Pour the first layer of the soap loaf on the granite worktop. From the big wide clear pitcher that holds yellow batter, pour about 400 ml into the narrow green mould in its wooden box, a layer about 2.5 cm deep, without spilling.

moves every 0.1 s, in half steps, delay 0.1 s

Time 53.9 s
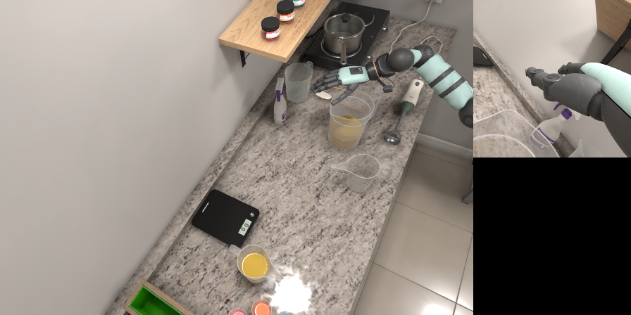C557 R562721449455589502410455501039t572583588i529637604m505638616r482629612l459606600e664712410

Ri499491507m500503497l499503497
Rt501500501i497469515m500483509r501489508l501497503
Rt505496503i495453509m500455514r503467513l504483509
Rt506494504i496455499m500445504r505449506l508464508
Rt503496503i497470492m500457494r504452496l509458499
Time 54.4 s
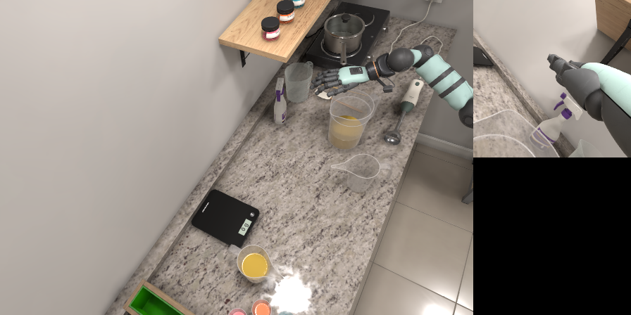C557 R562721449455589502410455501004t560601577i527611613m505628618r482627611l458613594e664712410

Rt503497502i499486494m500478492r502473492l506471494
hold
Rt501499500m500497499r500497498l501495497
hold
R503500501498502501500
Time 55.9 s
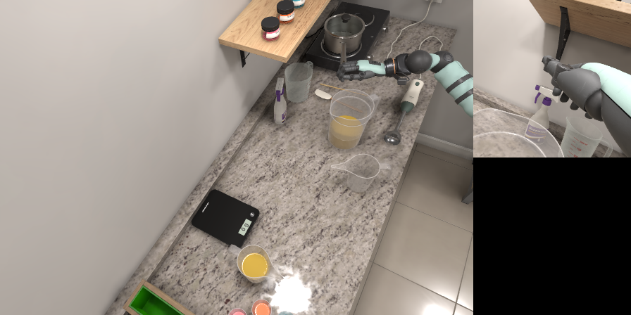C557 R575720459437577488425444536000t564595580i524580605m505584611r486578606l467568591e677719406

R535504522476516517500
R533504523477516518500
R532508519476516517500
R530506521476518517500
R530508519477516518500
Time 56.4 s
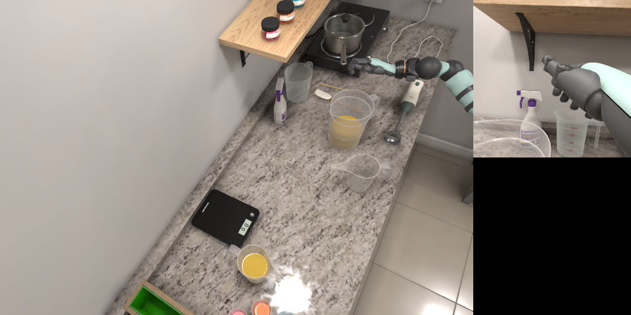C557 R585721465422560483444445562000t564595580i524580605m505584611r486578606l467568591e684723401

R530512515477516518500
R529510516477516518500
R527512512477516518500
R525514513477516518500
R526516508477514518500
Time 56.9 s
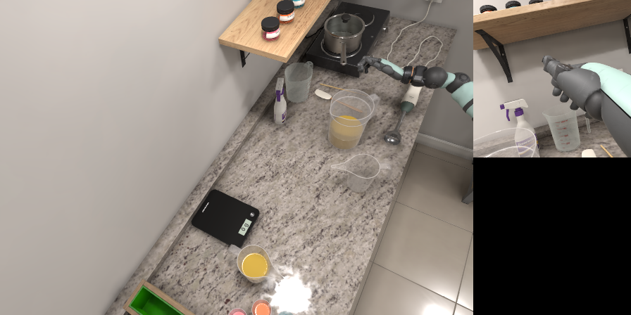C557 R592723470410541485465453581000t564595580i524580605m505584611r486578606l467568591e689726393

R525518506477514518500
R522522503475514519500
R522522501475514519500
R520524497477516518500
R521528493477516518500
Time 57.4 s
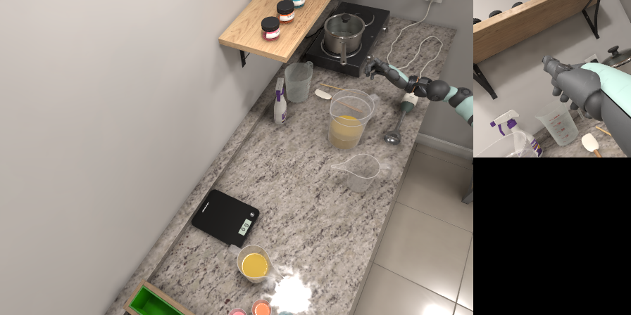C557 R598727471403523489482467593000t564595580i524580605m505584611r486578606l467568591e692729384

R519530487475514519500
R516532486475512519500
R516536480477512518500
R515538476476512517500
R514534474477512514500
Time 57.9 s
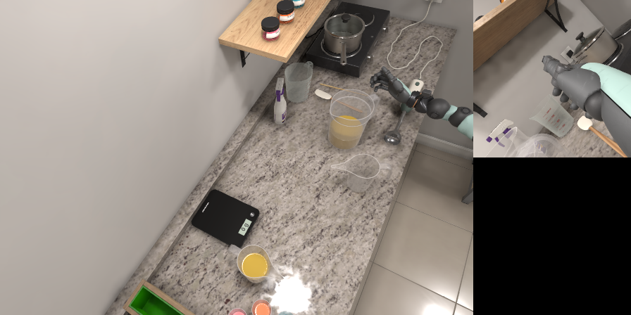C557 R603735468400503499499488599000t564595580i524580605m505584611r486578606l467568591e696731373

R511526477483510512500
R507518483490506508500
R503510490495502504500
hold
hold
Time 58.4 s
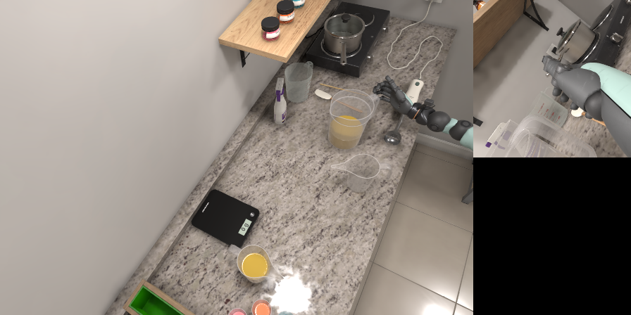C557 R606741463400494507507502600000t564595580i524580605m505584611r486578606l467568591e699731365

hold
R495500497
R490500495
R480498492
R473498488
R467498484501500502500
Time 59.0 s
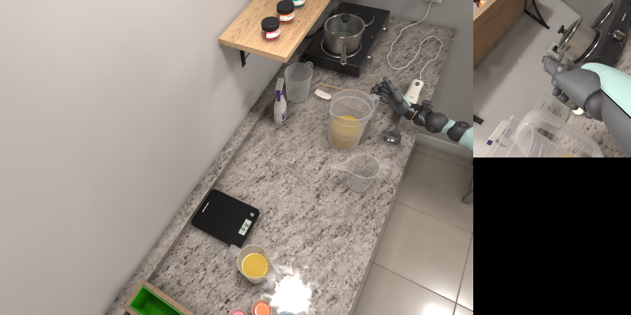C557 R603741462400494506506502600000t564595580i524580605m505584611r486578606l467568591e699731365

R467500484
R468498486
R470498485
R473500488
R478500491
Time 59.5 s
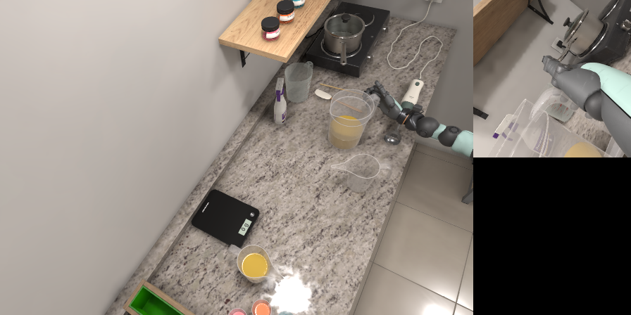C557 R595740458400493507506502600000t564595580i524580605m505584611r486578606l467568591e697731366

R485500494
R494500496
hold
hold
Ri500495498m500495497r500495497l501496498
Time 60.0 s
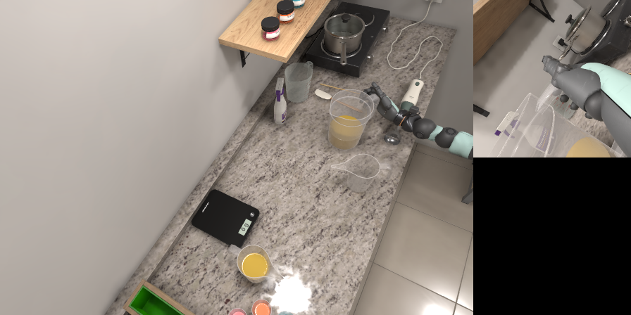C557 R591740456400493507506502600000t565596579i524580605m505584611r486578606l467568591e697731367

Ri499487493m500486492r501486492l502490493
Ri499488493m500486492r501487492l502490493
Ri499489492m500487491r501488491l502491492
Ri499491491m500489490r501490490l501492492
Ri499491490m500490489r501491490l501493491
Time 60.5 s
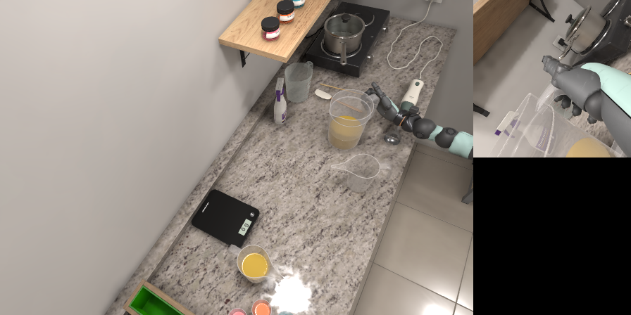C557 R591740456400494506506502600000t565596579i523565596m505567601r487562596l470556582e697731367

Ri500493490m500492489r500492489l501495491
Ri500494490m500493489r500494489l500500499
Ri500494490m500493488r500494489l500501503
Ri500494489m500493488r500494488
Ri500494489m500494488r500494488
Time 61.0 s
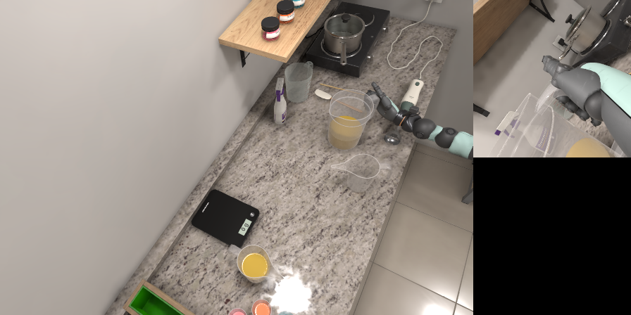C557 R591740456400494507506502600000t565595579i522554579m505554582r488551578l470552577e697731367

Ri500497493m500496493r500497493l500499499
Rt499501500i500501500m500501500r500500501
Rt497501500i500500499m500501500r500501500
Rm500500499l500499498
Rt498501500i500500499m500500499r500500499
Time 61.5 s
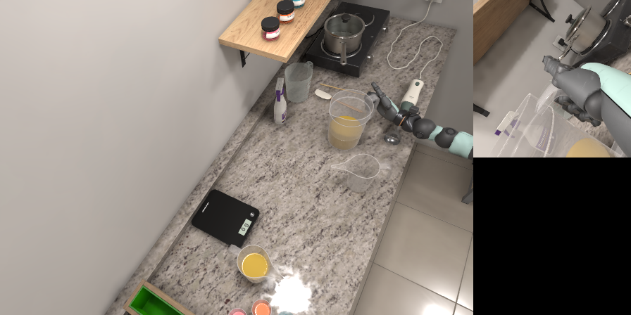C557 R591740456400494507506502600000t563596579i522550572m505551574r488547570l470551576e697731367

Ri500500499m500500499r500500499
Ri500500498m500500498r500500498l500499498
hold
Ri500500498m500500498r500500498
Rt502499500l500499498
Ri500500498m500500498
R499498503501502502500r500500498l500499498
R497496505500502506500i500500497m500500497r500500497
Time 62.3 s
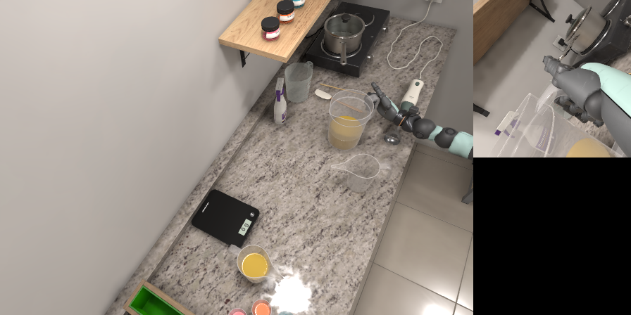C557 R591740456400493507507502600000t564596579i522549570m505550570r488547567l471549572e697731367

R496492508499504511500m500500497l500499499
R497490510500504513500i500500497m500500497r500500497l500499499
R494484508500504513500i500500497m500500497
R494478508500504513500m500500497r500500498l500499499
R496472508499504511500i500500497m500500497r500500498l500499499
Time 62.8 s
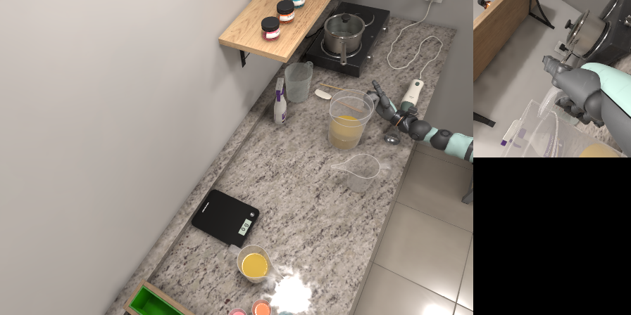C557 R590738458402484511510502599000t564596579i522548568m505549567r488547563l471549571e695731369

R497468505498502507500t498501500m500500497r500500498
R497466503497500505500t495502499i500501496r500500498
R498464501m500501497r500500498l500499499
R499448503t499500500i500501496m500501497r500500498l500499499
R496426501t504498501m500501497r500500498
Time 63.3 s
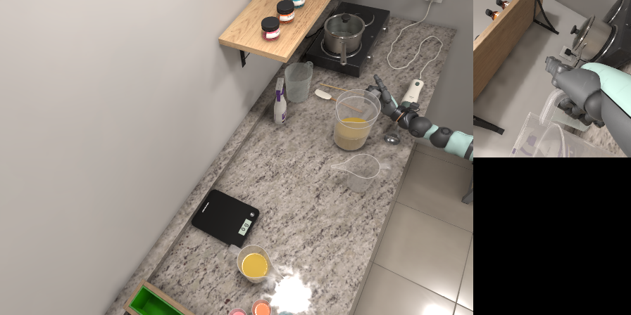C557 R590731459403480511511502599000t560598579i522545567m505547565r488546561l471548570e694731369

R496416501494500502500i500502496m500501497r500501498
R498416501i500502496m500501497r500501498l500499499
R498416501i500502496m500501496r500501498
R496416501i500502496l500499499
R498424501495500504500i500502496r500501498
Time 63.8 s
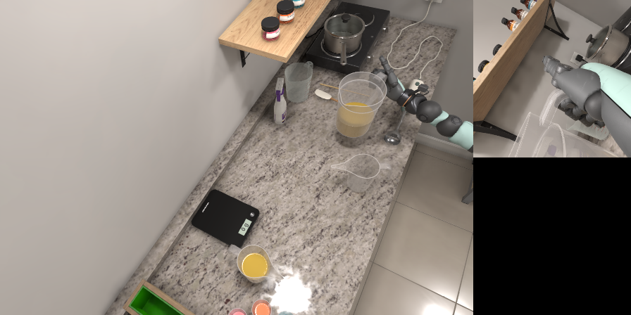C557 R590708459403480512512502599000t564596580i522544566m505546563r488546559l471548569e695731369

R499432503i500502496m500501496
R499446503r500501498l500500499
R498460501i500502496
R500476500r500501498
R498486501i500502496l500499498
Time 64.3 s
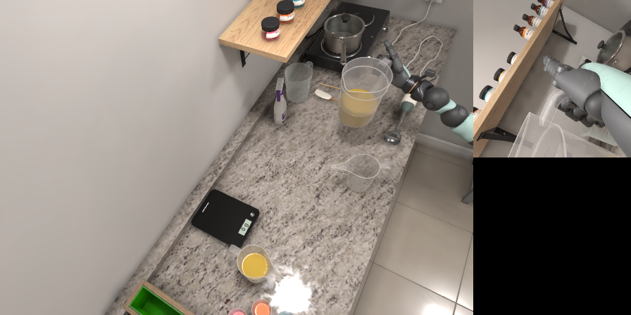C557 R590694459403480512512502599000t564596579i522543565m505545562r488546559l471548568e692731371

Rr500501498
Rm500501496
Ri500502496
Rr500501498l500500499
R498496501494500502500
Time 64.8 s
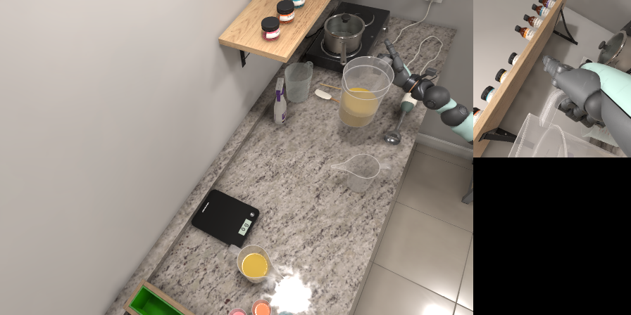C557 R590693459403479512512502599000t564596579i522543565m505545562r488545558l471547567e692731371

Rl500500499 B500503500
Ri500502496l500500499 B501510500
Rr500501498 B502517500
Rl500500499 B503524500
Rl500500499 B504530500
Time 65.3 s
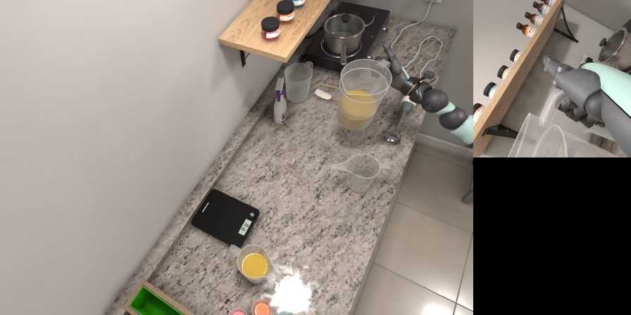C557 R587693455403480512512503599000t564596579i522543564m505545562r488545558l471548566e690731368

B504536500
Rl500500499 B504541500
B505547499
Rl500500499 B506552499
Rl500500499 B507556500
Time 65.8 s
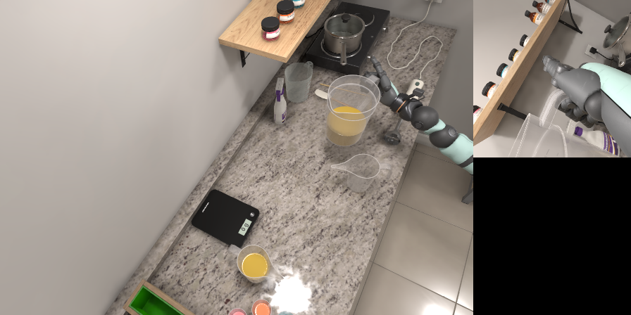C557 R575693439403480512512503599000t564596579i522543564m505545562r488545558l471549565e677731351

B507560500
Rl500500499 B507563500
B507566500
Rl500500499 B508568500
Rl500500499 B508569499
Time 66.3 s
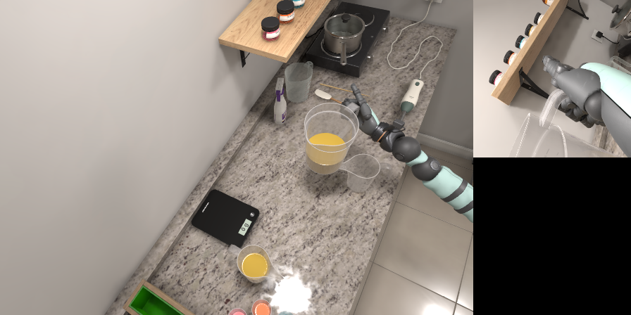C557 R552693409403480512512503599000t564596579i522543564m505545562r488545558l471549564e656731324

B508570499
Rl500500499 B508570500
B508570500
Rl500500499 B508568500
Rl500500499 B508566499
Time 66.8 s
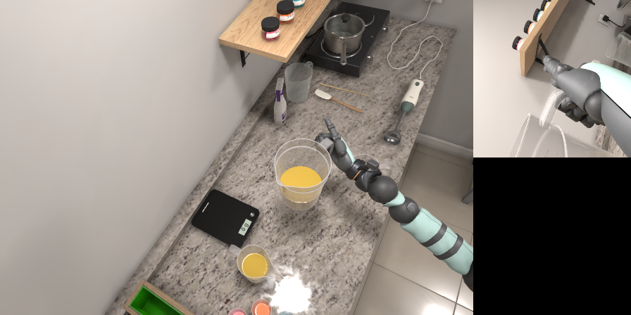C557 R528693378403480512512503599000t564596579i522543564m505545562r488545558l470550563e632731293

B507564499
Rl500500499 B507561500
B507557500
Rl500500499 B506552500
Rl500500499 B505548500
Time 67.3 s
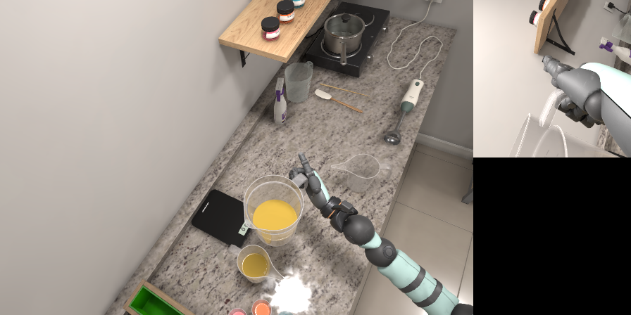C557 R506693351403479512512503599000t564596579i522543564m505545562r488545558l470550562e610731265

B505543500
Rl500500499 B504537499
B503531499
Ri500502496l500500499 B503524500
B502518500
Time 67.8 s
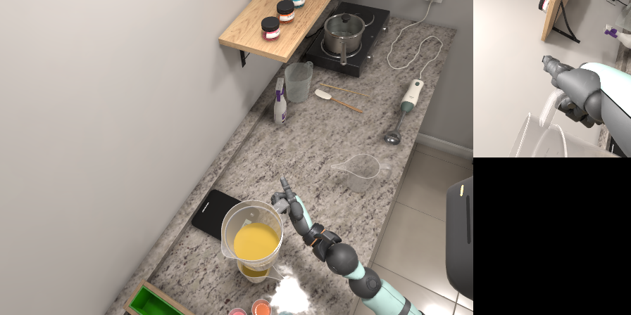C557 R495693336403479513512503599000t564596579i522543564m505545562r488545558l470551561e597731247

B501511500
Rl500500499 B501505500
hold
hold
hold
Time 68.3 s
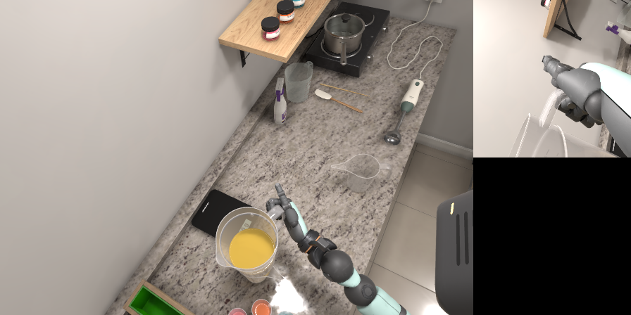C557 R491693332403479513512503599000t564596579i522543564m505545562r488545558l470551561e593731243

Rl500500499
Rr500501498
hold
hold
R498496501496500501500
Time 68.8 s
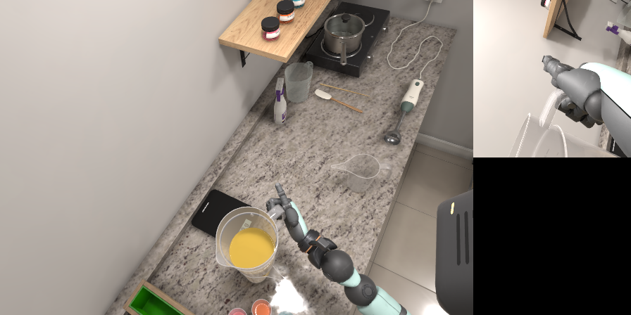C557 R491693332403479513512503599000t564596579i522543564m505545562r488545558l470551560e593731243

R498494501497500499500
R496488501499500496500
R492482501502498495500
R478480499507494491500
R466480499508492487500
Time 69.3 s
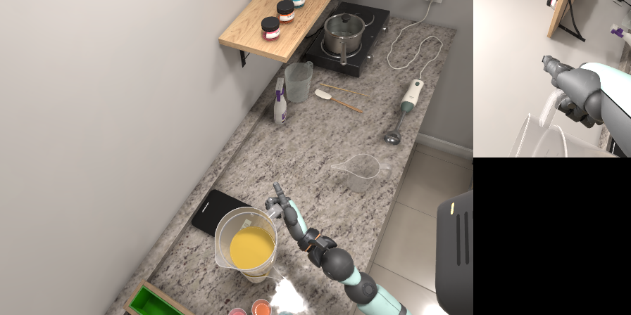C557 R490691331402483511511498599000t564596579i522543564m505545562r488545558l470551560e592731244

R452480495510490486500
R442482492510486486500
R437486490508486487500
R435492491509486489500
R431498490509484489500
